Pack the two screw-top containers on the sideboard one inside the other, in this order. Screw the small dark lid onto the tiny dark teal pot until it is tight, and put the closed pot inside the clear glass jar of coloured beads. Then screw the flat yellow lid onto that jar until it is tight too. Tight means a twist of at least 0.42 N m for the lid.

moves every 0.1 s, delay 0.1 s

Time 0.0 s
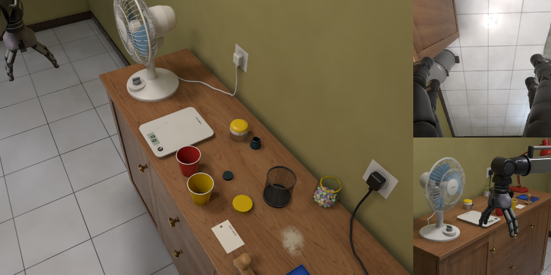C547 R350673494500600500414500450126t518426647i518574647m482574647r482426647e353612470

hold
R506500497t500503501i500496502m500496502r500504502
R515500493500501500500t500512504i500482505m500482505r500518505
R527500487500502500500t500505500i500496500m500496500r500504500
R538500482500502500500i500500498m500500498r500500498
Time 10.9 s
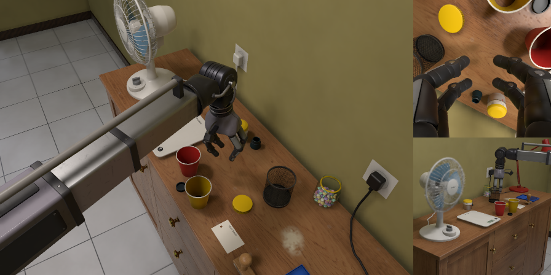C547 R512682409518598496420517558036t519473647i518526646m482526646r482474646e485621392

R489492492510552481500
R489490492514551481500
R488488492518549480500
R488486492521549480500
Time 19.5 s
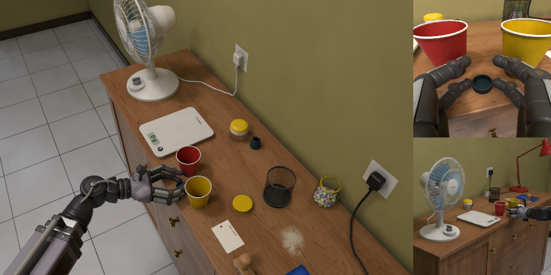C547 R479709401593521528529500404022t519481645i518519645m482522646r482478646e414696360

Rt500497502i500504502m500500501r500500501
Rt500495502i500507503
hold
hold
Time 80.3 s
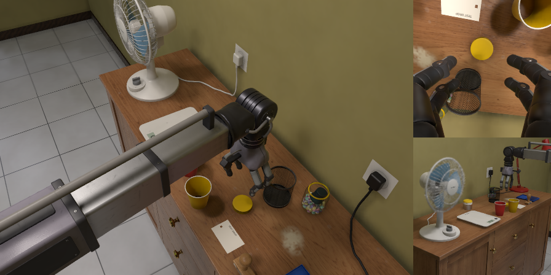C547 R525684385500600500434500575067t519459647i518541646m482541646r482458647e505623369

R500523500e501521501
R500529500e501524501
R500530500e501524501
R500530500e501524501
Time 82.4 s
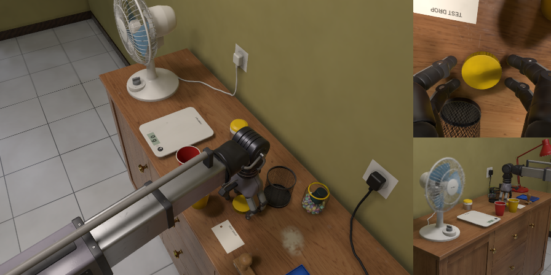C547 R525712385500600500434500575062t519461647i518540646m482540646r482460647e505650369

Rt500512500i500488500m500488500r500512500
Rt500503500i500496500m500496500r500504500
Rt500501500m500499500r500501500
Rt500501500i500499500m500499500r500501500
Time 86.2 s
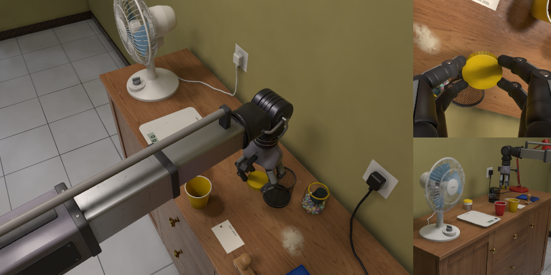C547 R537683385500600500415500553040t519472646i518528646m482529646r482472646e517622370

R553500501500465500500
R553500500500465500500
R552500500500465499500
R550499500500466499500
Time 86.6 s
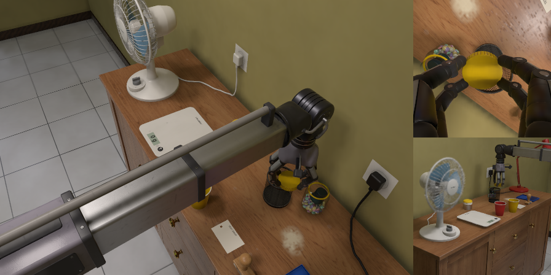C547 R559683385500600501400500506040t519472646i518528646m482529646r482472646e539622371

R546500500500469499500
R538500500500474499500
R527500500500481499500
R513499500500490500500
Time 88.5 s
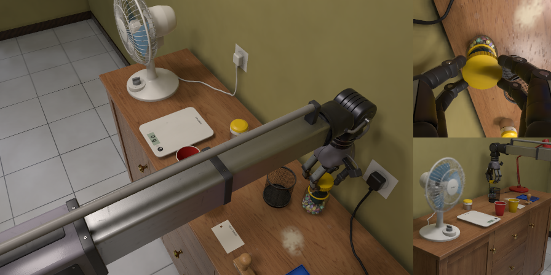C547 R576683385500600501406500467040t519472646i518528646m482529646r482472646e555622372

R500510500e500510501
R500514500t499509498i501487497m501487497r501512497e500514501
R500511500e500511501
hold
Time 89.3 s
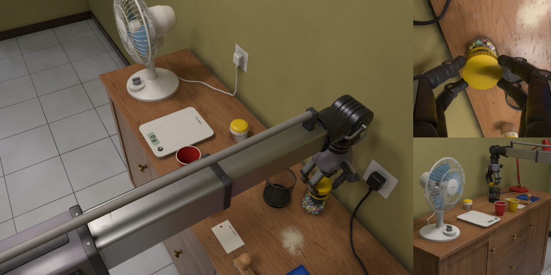C547 R576688385500600500406500467040t519472646i518528646m482529646r482472646e555626372

hold
hold
R500504500e500504501
R500509500e500509501
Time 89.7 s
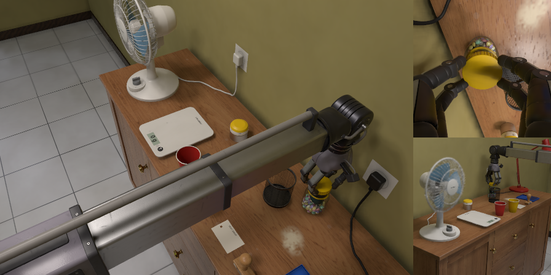C547 R576688385500600500406500467040t519472646i518528646m482529646r482472646e555626372

R500511500e500511501
R500507500e500507501
hold
hold
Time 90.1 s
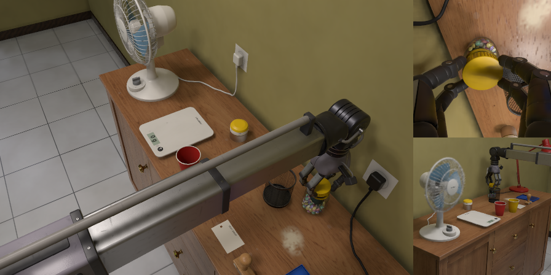C547 R576690385501600501406501467040t519473646i518529646m482530647r482473645e554629372

hold
hold
hold
hold
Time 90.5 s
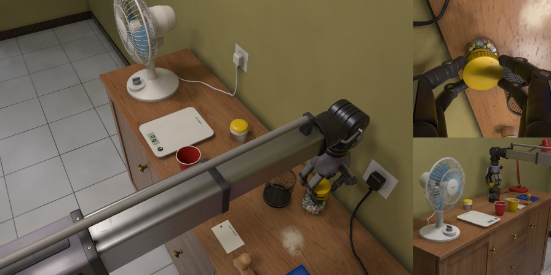C547 R576690385502600501406502467040t519473646i518529646m482530647r482473645e554629372

hold
hold
hold
hold
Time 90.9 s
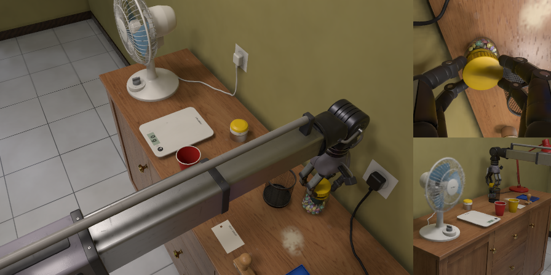C547 R576690385502600501406502467040t519473646i518529646m482530647r482473645e554629372

hold
hold
hold
hold
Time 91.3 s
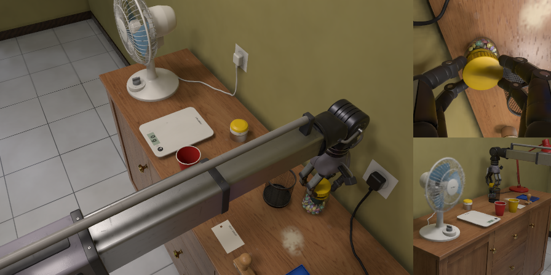C547 R576690385502600501406502467040t519473646i518529646m482530647r482473645e554629372

hold
hold
hold
hold
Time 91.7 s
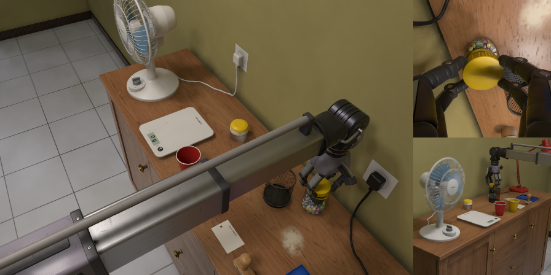C547 R576690385502600501406502467040t519473646i518529646m482530647r482473645e554629372

hold
hold
hold
hold
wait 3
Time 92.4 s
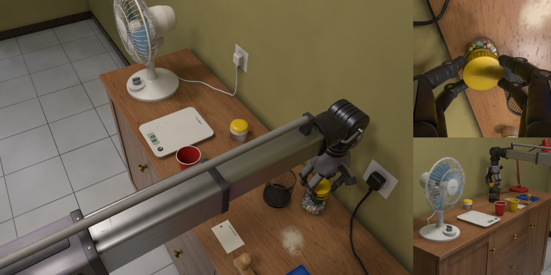C547 R576690385502600501406502467040t519473646i518529646m482530647r482473645e554629372

hold
hold
hold
hold
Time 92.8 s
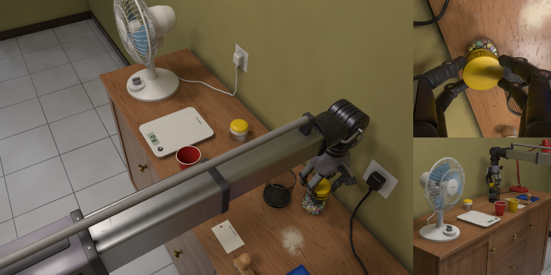C547 R576690385502600501406502467040t519473646i518529646m482530647r482473645e554629372

hold
hold
hold
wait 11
R500500500
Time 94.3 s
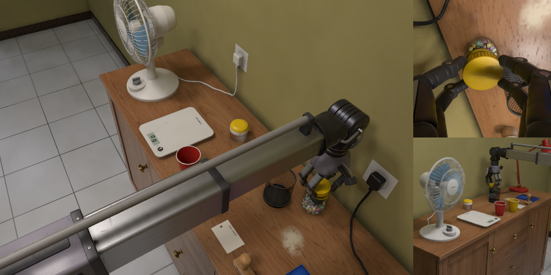C547 R576690385502600501406502467040t519473646i518529646m482530647r482473645e554629372

R500498500
hold
hold
hold
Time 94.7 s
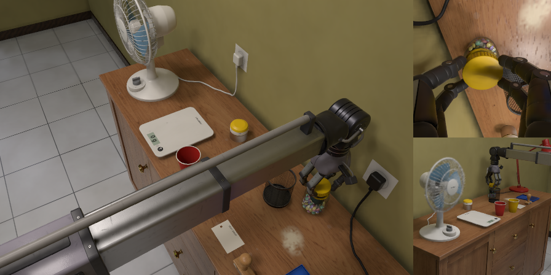C547 R576690385501600501406501467040t519472646i518529646m482530647r482472645e554628372

hold
hold
hold
hold
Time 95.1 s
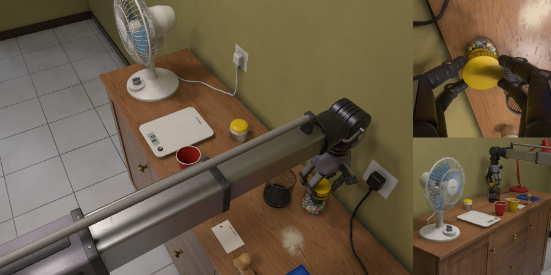C547 R576690385500600501406501467040t519472646i518529646m482530647r482472645e554628372

hold
hold
hold
hold
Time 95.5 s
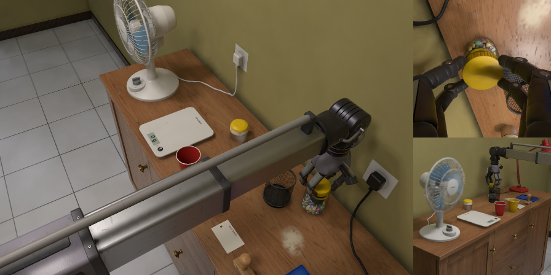C547 R576690385500600501406501467040t519472646i518529646m482530647r482472645e554628372

R500500500
R500499500
R500498500
hold
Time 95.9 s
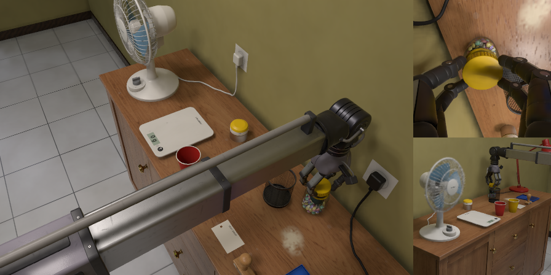C547 R576689385500600501406500467040t519472646i518529646m482530647r482472646e554628372

hold
hold
hold
R502500500
hold
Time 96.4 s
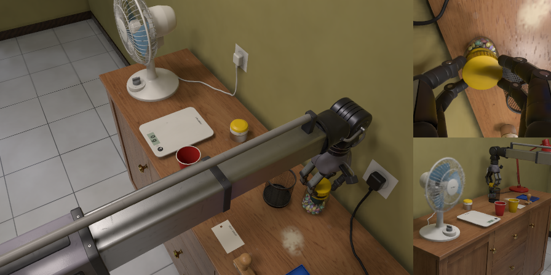C547 R576689385500600501406500467040t519472646i518529646m482530646r482472646e555628372

R502500500
hold
hold
Ri500488497m500488497r500513497
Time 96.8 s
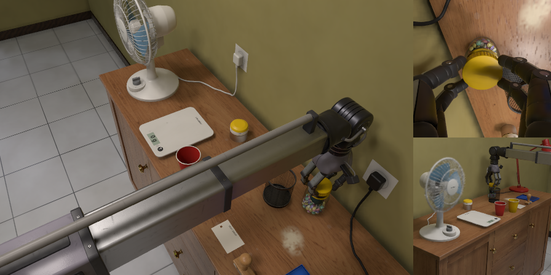C547 R576689385500600501406500467040t519472646i518529646m482530646r482472646e555628372

hold
hold
hold
hold
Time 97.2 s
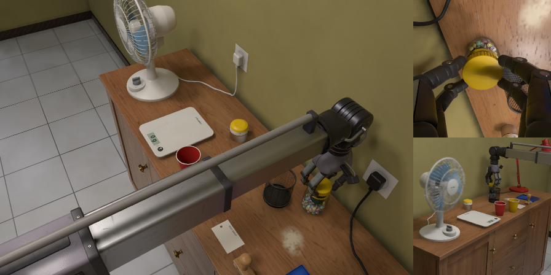C547 R577689385500600501406500467040t519472646i518529646m482530647r482472646e555628372

hold
hold
hold
hold
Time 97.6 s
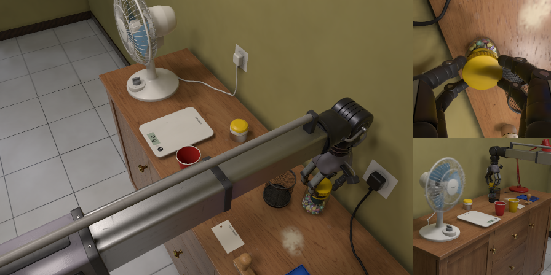C547 R577689385500600501406500467040t519472646i518529646m482530647r482472646e555628372

hold
hold
hold
hold
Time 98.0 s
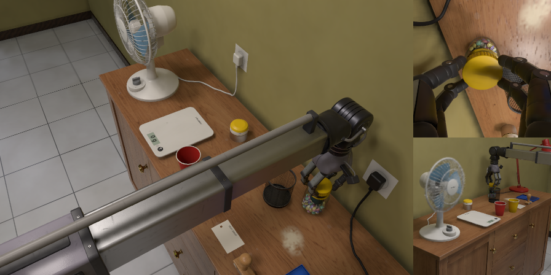C547 R577689385500600501406500467040t519472646i518529646m482530647r482472646e555628372

hold
hold
hold
hold
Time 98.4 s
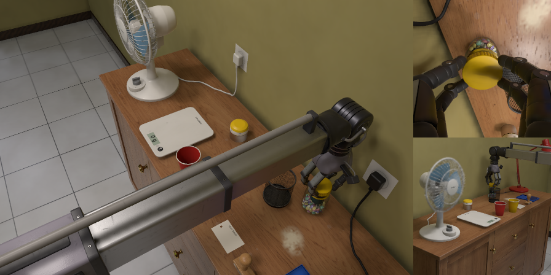C547 R577689385500600501406500467040t519472646i518529646m482530647r482472646e555628372

hold
hold
hold
hold
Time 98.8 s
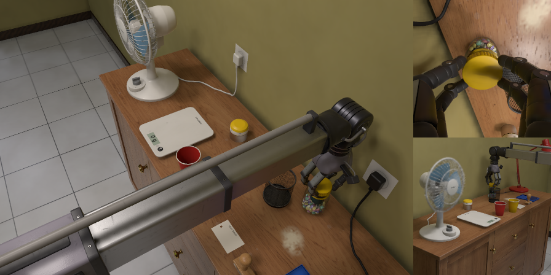C547 R577689385500600501406500467040t519472646i518529646m482530647r482472646e555628372

hold
hold
hold
hold
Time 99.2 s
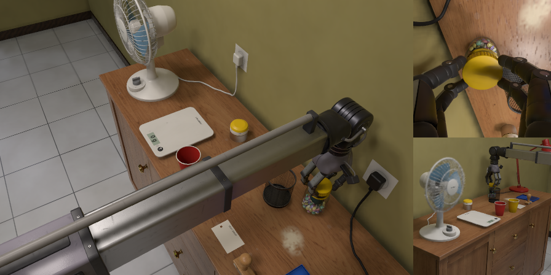C547 R577689385500600501406500467040t519472646i518529646m482530647r482472646e555628372

hold
hold
hold
hold
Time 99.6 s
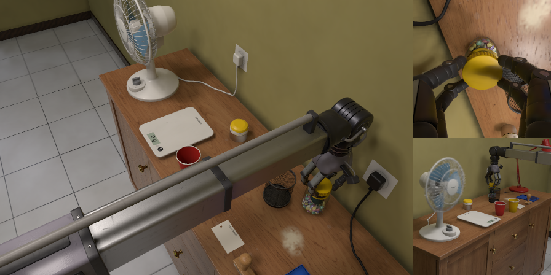C547 R577689385500600501406500467040t519472646i518529646m482530647r482472646e555628372

hold
hold
hold
hold
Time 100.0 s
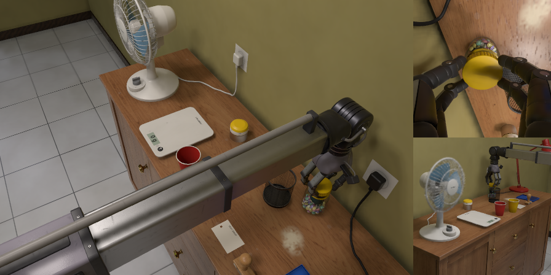C547 R577689385500600501406500467040t519472646i518529646m482530647r482472646e555628372

hold
hold
R500503500t500510497i500488498m500488498
R500505500
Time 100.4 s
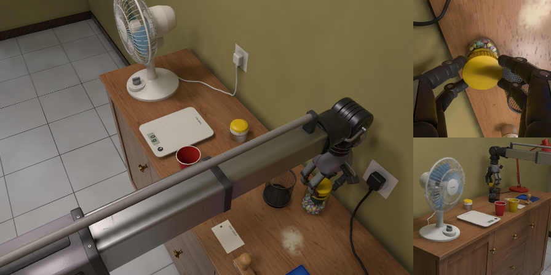C547 R576690385500600501406500467040t519472646i518529646m482530647r482472646e555628372

R500505500
hold
hold
hold
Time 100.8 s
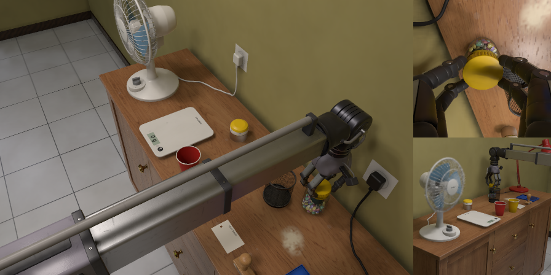C547 R576691385500600501406500467040t519473646i518529647m482530647r482473646e555629372

hold
hold
hold
hold
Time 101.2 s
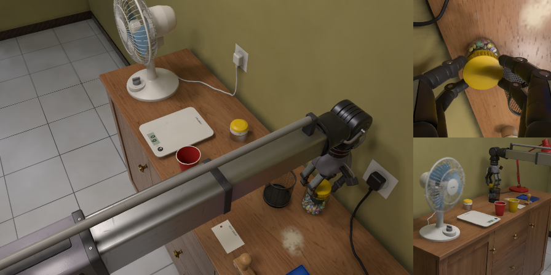C547 R576691385500600501406500467040t519473646i518529647m482530647r482473646e555629372

hold
hold
hold
hold
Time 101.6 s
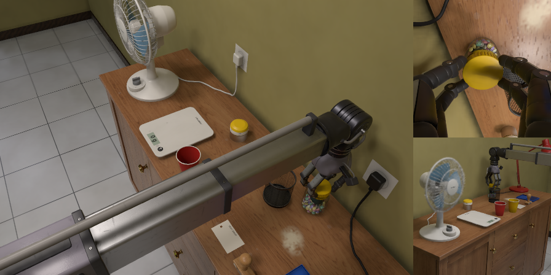C547 R576691385500600501406500467040t519473646i518529647m482530647r482473646e555629372

hold
hold
hold
hold
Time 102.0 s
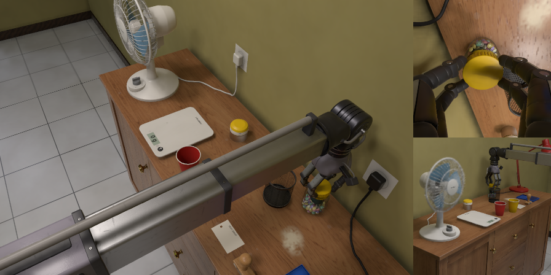C547 R576691385500600501406500467040t519473646i518529647m482530647r482473646e555629372

hold
hold
Rt500505499i500493499m500493499r500507499
Rt500501500i500499500m500499500r500501500
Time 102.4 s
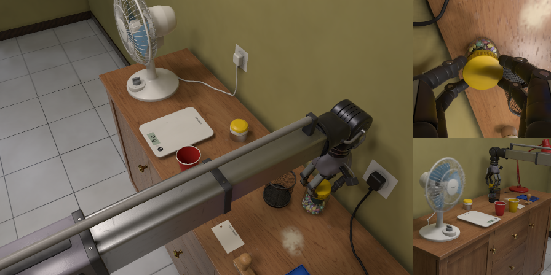C547 R576691385500600501406500467040t519473646i518530647m482530647r482473646e555629372

Rt500499500i500501500m500501500r500499500
Rt500499500i500502500m500502500r500499500
Rt500498500i500502500m500502500r500498500
Rt500497500i500503500m500502500r500498500
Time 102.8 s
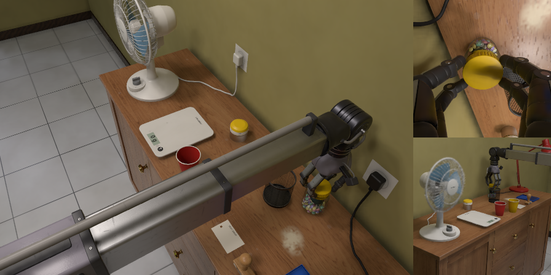C547 R576691385500600501406500467045t519471646i518532647m482533647r482471646e555629372

Rt500497500i500503500m500503500r500496500
Rt500497500i500502500m500502500r500498500
Rr500498500
hold
